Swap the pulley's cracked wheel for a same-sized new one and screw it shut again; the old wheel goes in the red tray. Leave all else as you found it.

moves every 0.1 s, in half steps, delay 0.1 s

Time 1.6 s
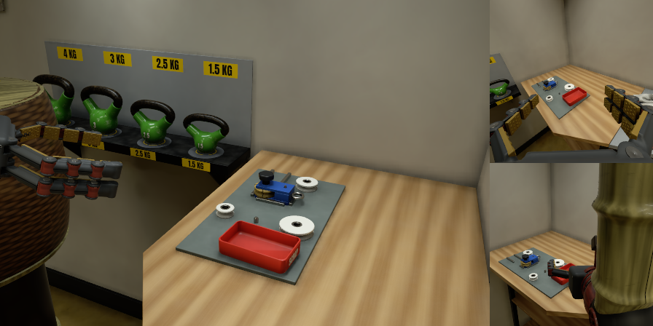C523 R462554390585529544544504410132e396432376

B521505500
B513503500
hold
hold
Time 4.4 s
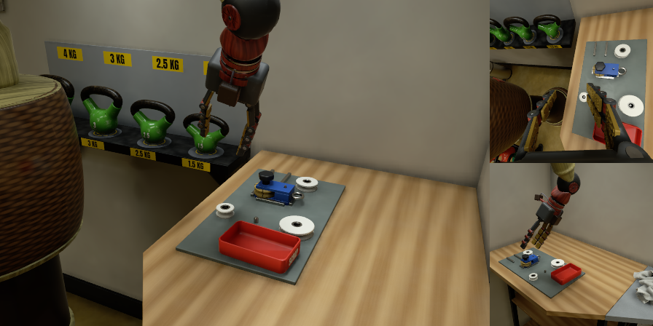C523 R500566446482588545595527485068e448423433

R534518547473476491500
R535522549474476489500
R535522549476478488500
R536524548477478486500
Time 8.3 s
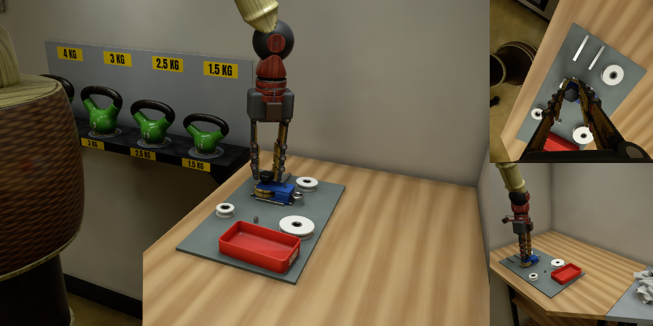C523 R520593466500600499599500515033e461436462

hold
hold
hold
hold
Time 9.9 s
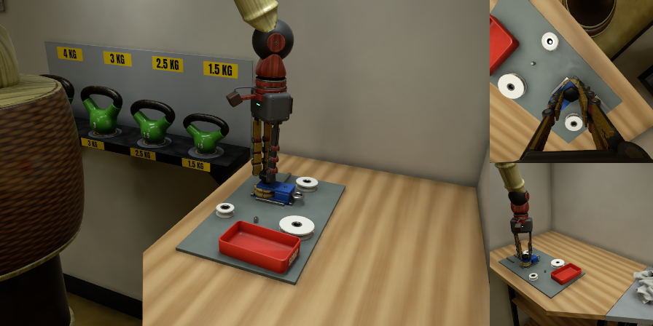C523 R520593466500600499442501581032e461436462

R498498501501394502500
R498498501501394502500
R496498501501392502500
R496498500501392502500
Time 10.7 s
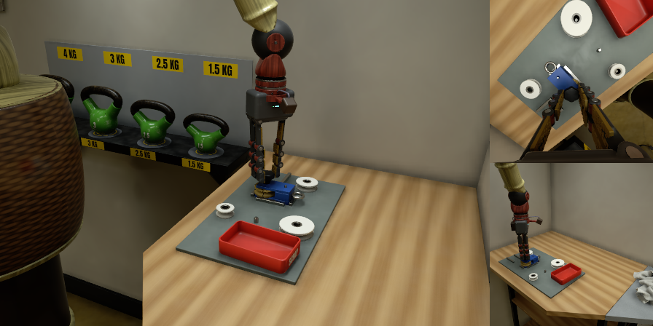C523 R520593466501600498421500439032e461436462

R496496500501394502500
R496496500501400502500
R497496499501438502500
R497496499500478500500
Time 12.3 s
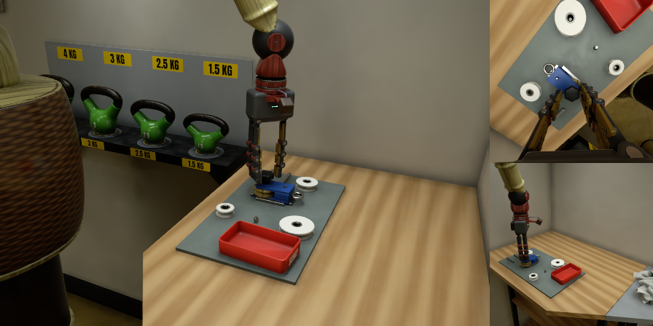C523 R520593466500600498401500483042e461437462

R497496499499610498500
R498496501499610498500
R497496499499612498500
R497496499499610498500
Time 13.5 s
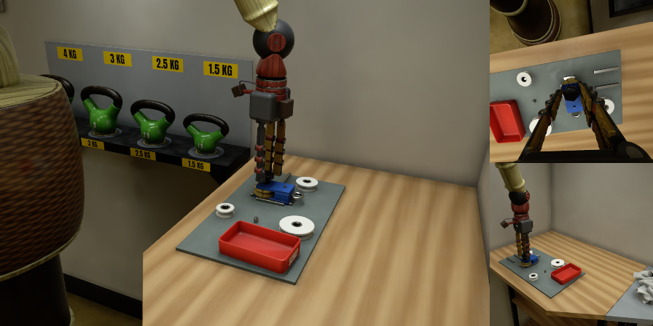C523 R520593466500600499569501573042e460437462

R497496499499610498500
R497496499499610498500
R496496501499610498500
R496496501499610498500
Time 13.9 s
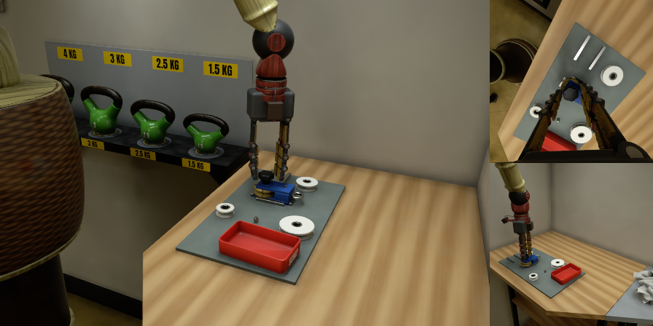C523 R520593466500600499600500498042e460437462

R497496499499610498500
R497496499499612498500
R497496499499612498500
R498496501499604498460
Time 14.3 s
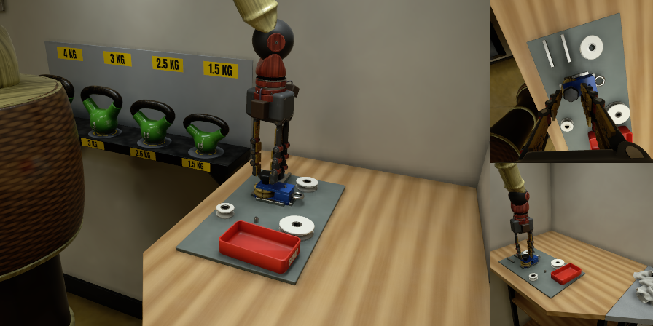C523 R520593466500600498566499424042e460437462

R498496501499568498460
R497496499499528498460
R497496499500508500500
R497496499500494500500
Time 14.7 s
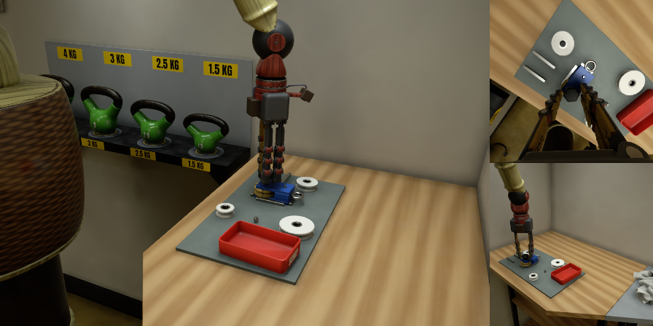C523 R520593466500600498529498404041e460437462

R497496499500454500462
R497496499503412501500
R497496499501392502500
R498496501500388500500
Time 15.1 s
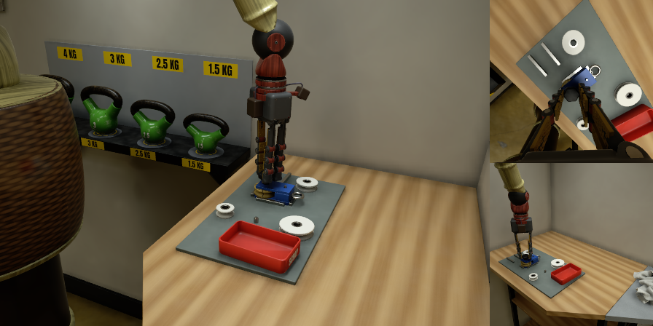C523 R520593466500600499567499426032e460437462

R498496501501388502500
R497496499501390502500
R497496499503390501500
R497498499501388502500
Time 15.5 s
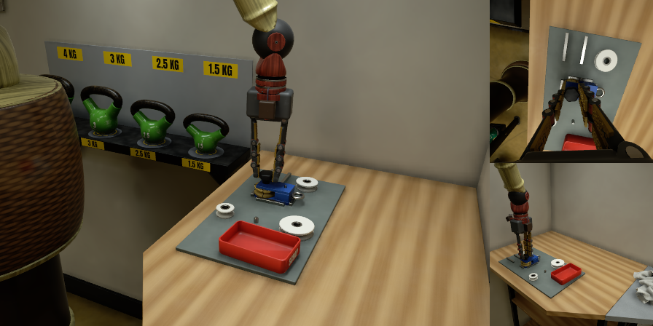C523 R520593466501600498600499500032e459437462

R497498499501388502500
R498498501501388502500
R498498501499388503500
R497498499499388503500
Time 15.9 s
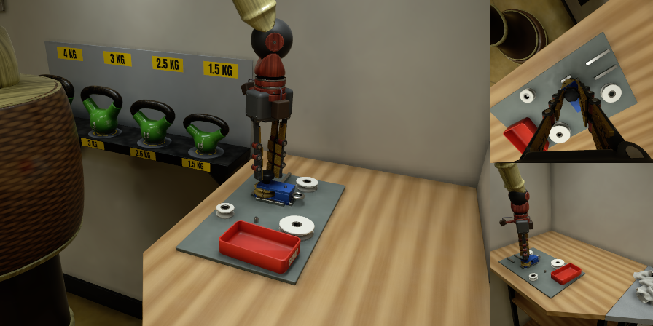C523 R520592466501600499567500574032e459437462

R499498498501388502500
R499498498501390502500
R500496500501390502500
R500496500500388500500
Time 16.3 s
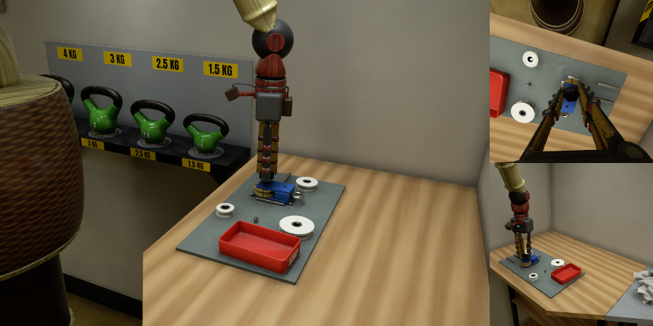C523 R520592466500600499490501599032e460437462

R498496501500388500500
R498496501500388500500
R498496501500388500500
R498496501500390500500
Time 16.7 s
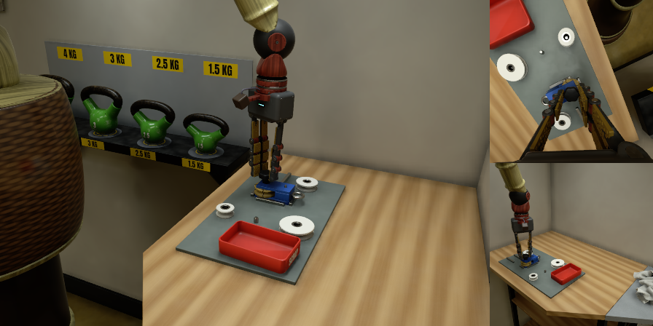C523 R520592466499600499419500558032e460437462

R498496501500390500500
R498496501500388500500
R496496501502388499500
R496496500502388499500
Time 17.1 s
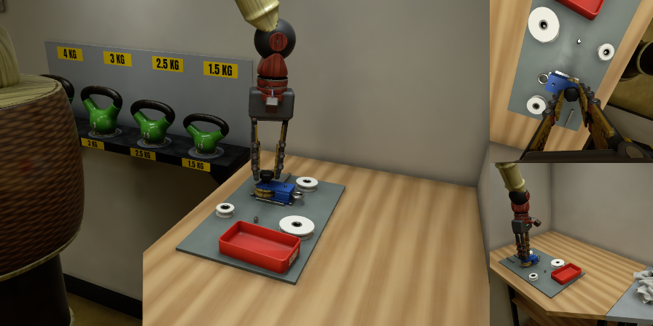C523 R520592466499600498402499479032e460437462

R496496500502388499500
R497496499500390500510
R498496501500390500500
R496496500501396502500
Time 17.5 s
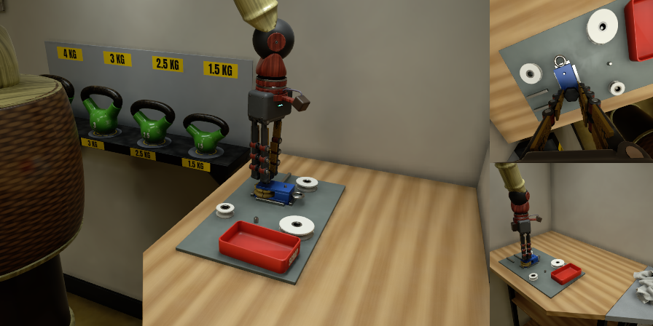C523 R520592466500600498450499413032e459437462

R496496500500434500500
hold
hold
hold
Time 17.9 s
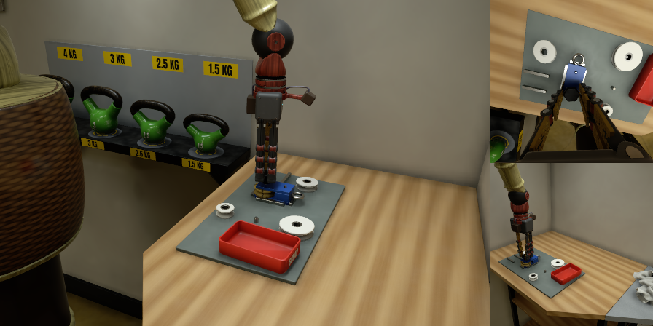C523 R520592466501600498488498401042e459437462

hold
R497496499500500500500
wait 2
R498496501500546500500
R498496501499592498500
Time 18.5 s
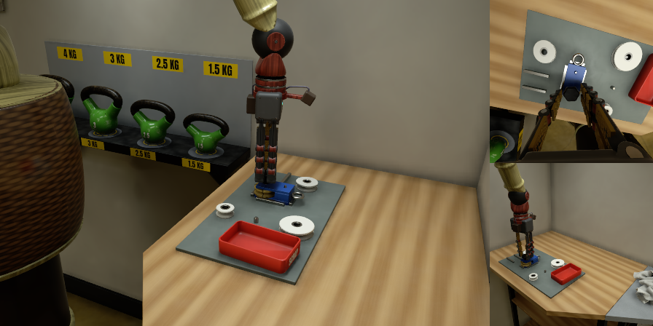C523 R520592466500600498483498401042e459437462

R497498499499610498500
R497496499499610498500
R497496499499610498500
R497496499499610498500
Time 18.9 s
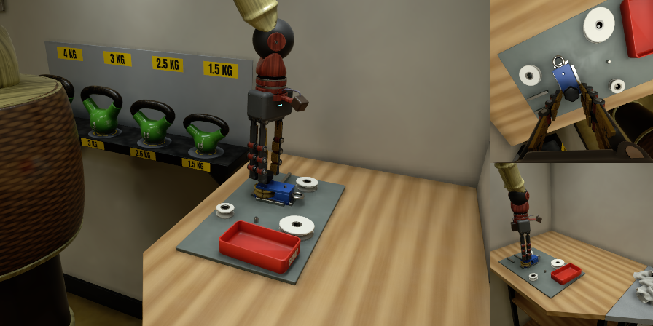C523 R520592466500600498417499445042e459437462

R496498500499610498500
R498496501499610498500
R498496501499610498500
R497496499501610497500
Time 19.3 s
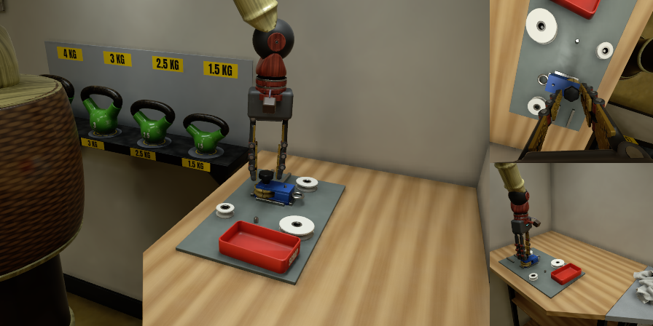C523 R520592466500600498403500524042e459438462

R496496500501610497500
R497496499499610498500
R497496499499610498500
R497496499499610498500
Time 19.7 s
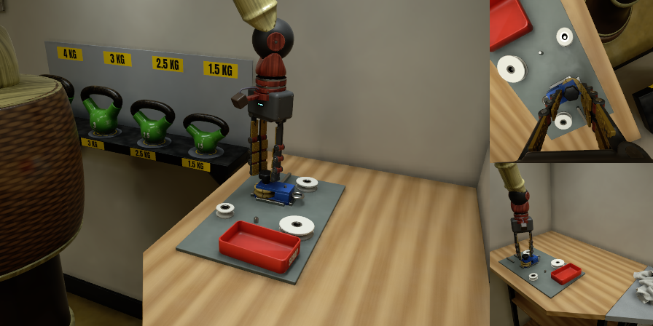C523 R520592466500600499452501588042e459437462

R496496500500612500500
R496496500500612500500
R497498499499610498500
R498496501499610498500
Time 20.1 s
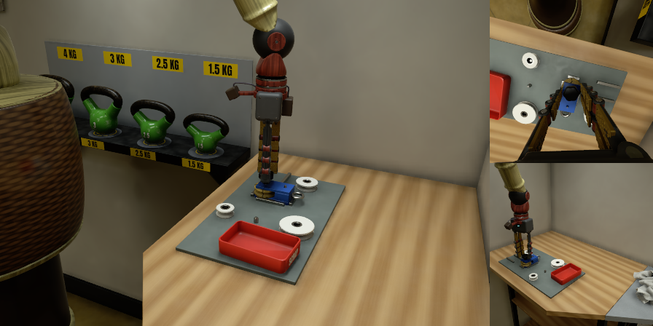C523 R520592466500600499534501594042e459438462

R498496501499610498500
R497496499499610498500
R497496499499610498500
R497496499499610498500
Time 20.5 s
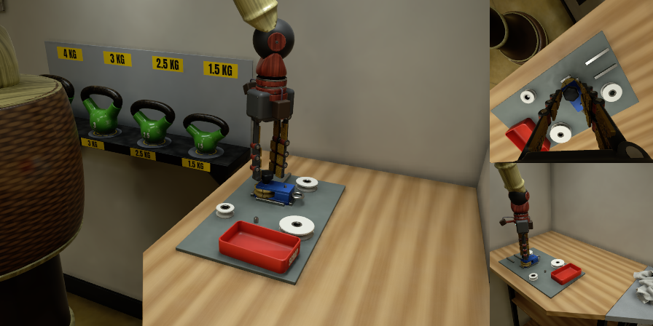C523 R520593466500600498592501539042e459438462

R498496501499610498500
R498496501499610498500
R497496499499610496500
R496496500499610496500
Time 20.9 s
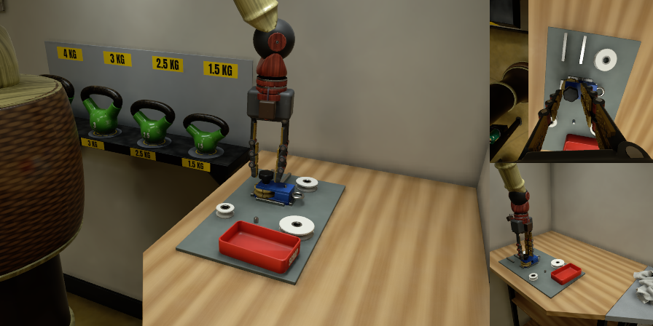C523 R520592466500600498591499458042e458438462

R496496500499610498500
R497496499501604497460
R497496499499568498460
R496496500500530500460
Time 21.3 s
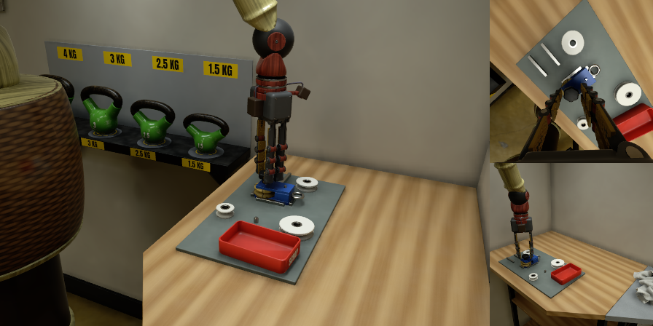C523 R520592466500600498535498406042e458438462

hold
R497498499500494500462
R497496499500452500500
R497496499500412500500
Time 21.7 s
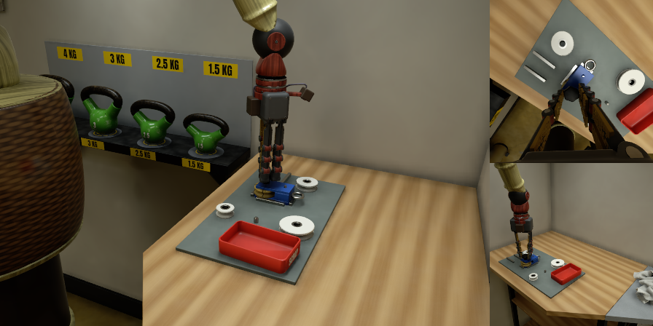C523 R520592466500600498535498406032e458438462

R497496499501392502500
R498496501501388502500
R498498501501390502500
R497498499501390502500
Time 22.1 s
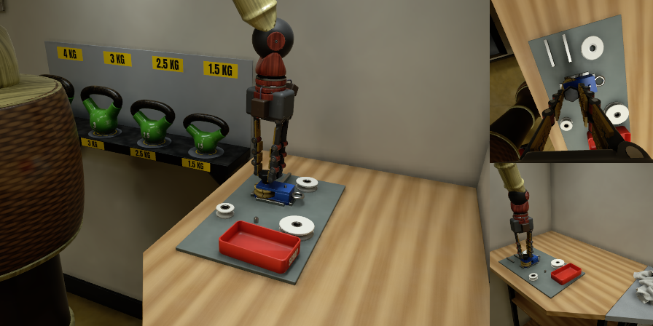C523 R520592466500600498592499460032e458438462

R497498499501388502500
R497498499501388502500
R497498499501388502500
R500498500499388503500
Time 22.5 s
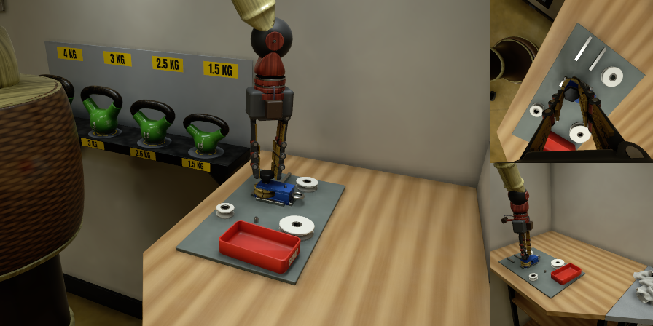C523 R520592466501600499591499541032e458437462

R500498500499390503500
R499498498499390503500
R499498498501388502500
R499498498501388502500
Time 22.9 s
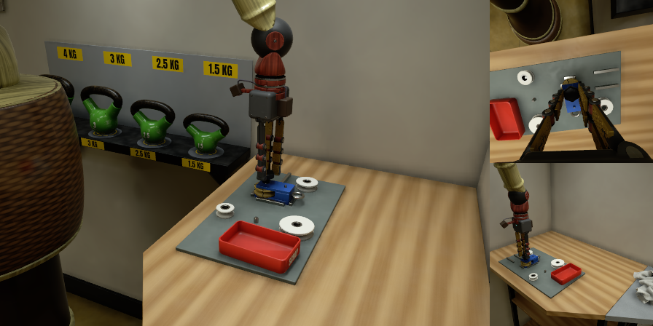C523 R520592466501600499531501595032e458438462

R499498498499388503500
R500498500499390503500
R498498501498390501500
R498498501500388500500
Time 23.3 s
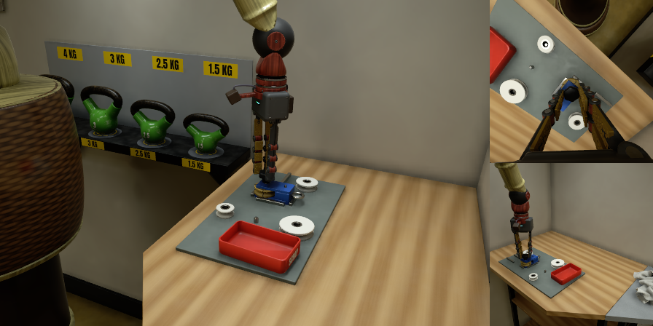C523 R520592466500600499450501587032e458438462

R497498499500388500500
R497498499500388500500
R498498501500388500500
R498498501500388500500
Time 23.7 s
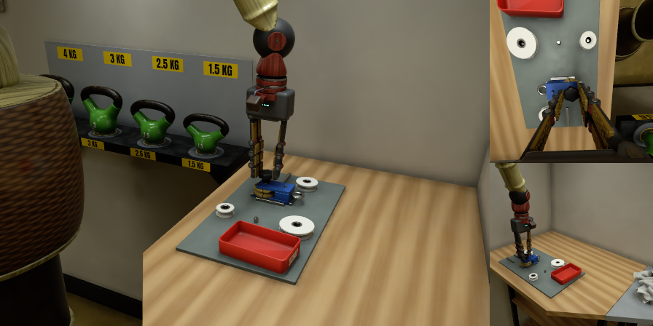C523 R520592466499600499402500520032e458438462

R498496501500388500500
R498496501500390500500
R498496501500390500500
R498496501502388499510
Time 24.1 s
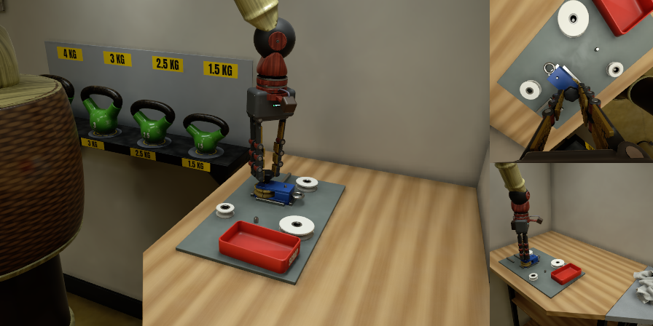C523 R520592466499600498419498441032e458438462

R498496501502388499500
R498496501500396500500
R498496501500436500500
R497496499502478499500
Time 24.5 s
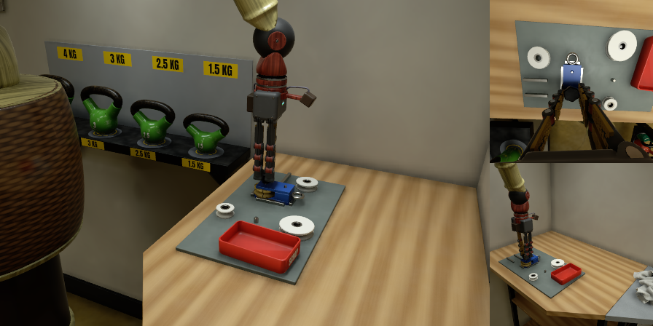C523 R520592466500600498484498401032e458438462

R497496499
hold
hold
hold
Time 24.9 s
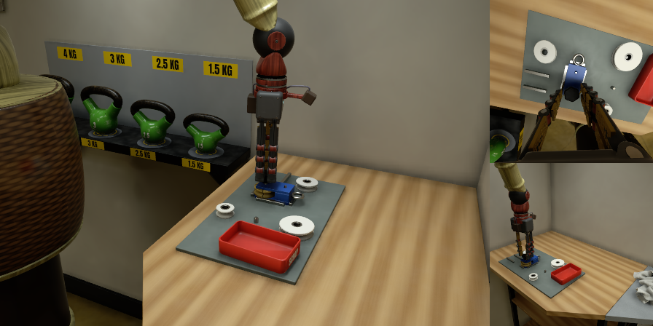C523 R520592466500600499488499401042e458438462

R497496499499546498500
R497496499499592498500
R496496500499608498500
R497498499499610498500
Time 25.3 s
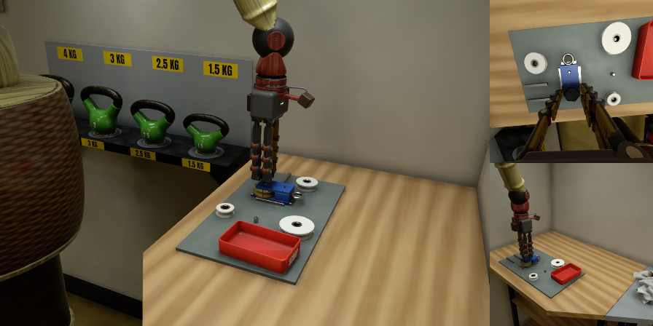C523 R520592466500600499438499421042e458437462

R498498501499610498500
R498498501500610500500
R496496500500610500500
R496496500499612498500
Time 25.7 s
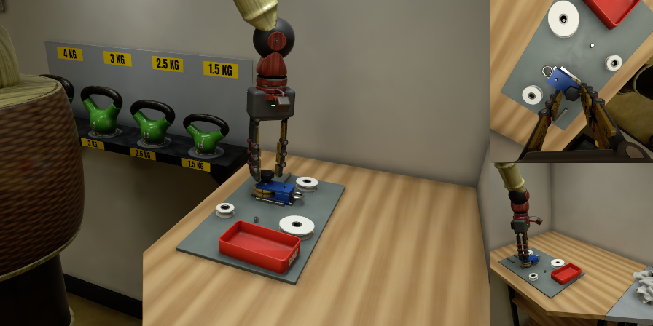C523 R520592466500600499400499493042e458438462

R497496499499612498500
R497496499499610498500
R497496499499610498500
R496496500499610498500
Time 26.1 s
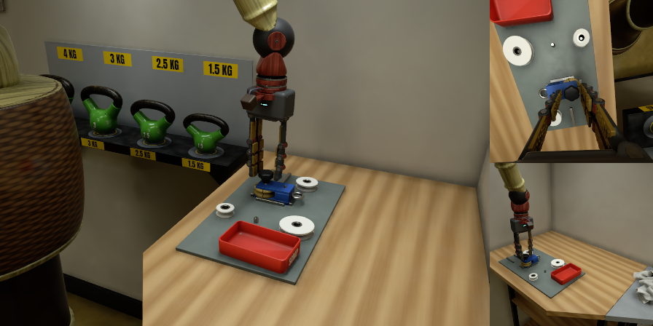C523 R520592466500600499428501569042e458438462

R496496500500610500500
R497496499500610500500
R500496500499610498500
R498498501499610498500
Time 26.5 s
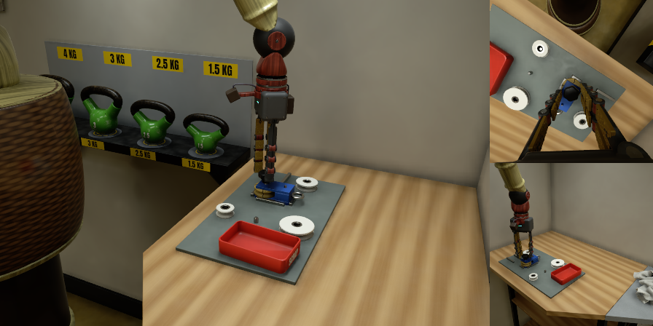C523 R520592466500600499503501600042e458438462

R497496499499610498500
R497496499499610498500
R497496499499610498500
R496496500499610498500
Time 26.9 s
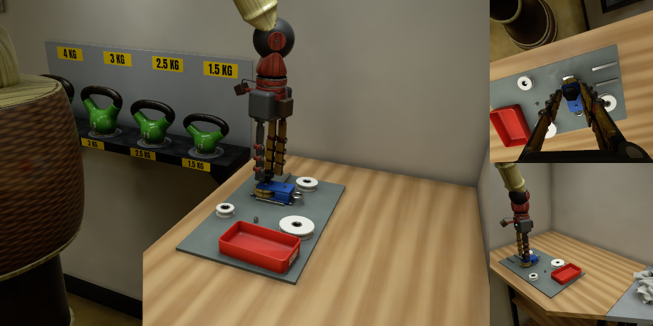C523 R520592466500600499576501565042e458438462

R498496501499610498500
R498496501499610498500
R497496499499610498500
R497496499499610498500
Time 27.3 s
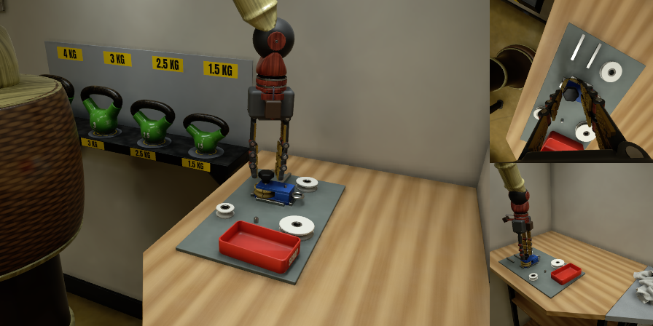C523 R520592466500600499599500488042e458438462

R496496500499610498500
R496496500499610498500
R498496501499610498500
R498496501499604498460
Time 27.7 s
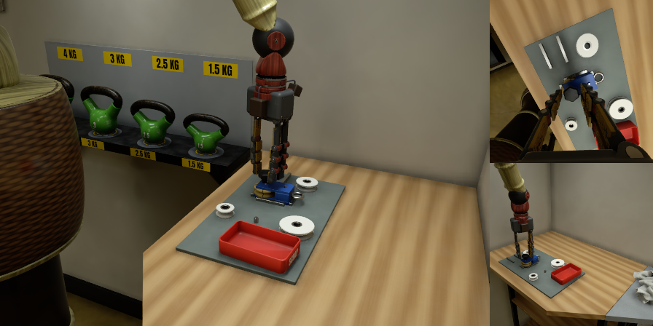C523 R520592466500600498558499419042e458438462

R497498499499568498460
R497496499499530498460
hold
R496496500500494500500
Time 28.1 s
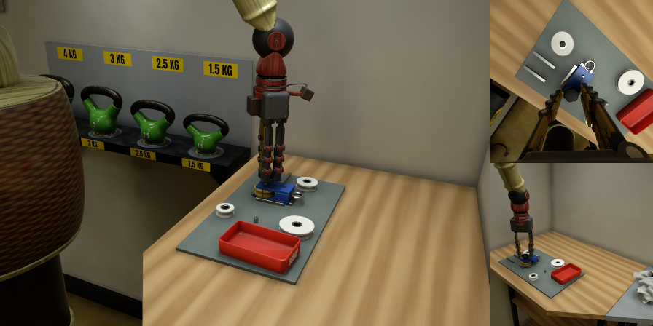C523 R520592466500600498529498404039e457438462

R496498500501454502461
R497496499501412502500
R497496499501392502500
R497496499503388501500
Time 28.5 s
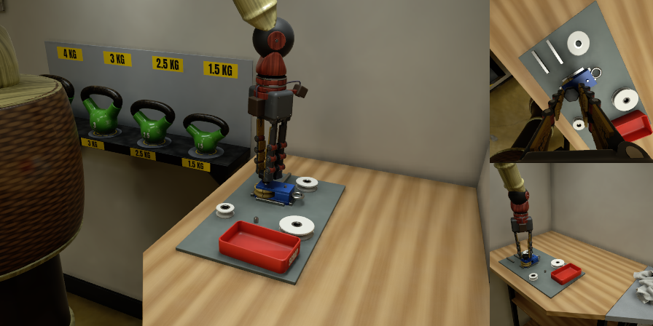C523 R520592466500600498575499434032e457438462

R497498499503388501500
R497498499501390502500
R497498499501390502500
R497498499501388502500
